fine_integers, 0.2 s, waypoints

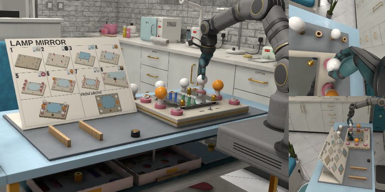R 554 -98 945, -35 29 -89, 69 -56 -46, 34, tips 11 14 104, 20 61 105, 5 61 105. Base. Camera -549 951 1234, 80 -55 -24, -56 -83 4
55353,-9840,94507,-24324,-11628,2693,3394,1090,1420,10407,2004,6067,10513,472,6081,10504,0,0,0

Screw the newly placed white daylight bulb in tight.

55119,-9891,94565,-26591,-2500,606,1953,1401,3178,10040,1899,5124,10309,456,5109,10205,5,9,1
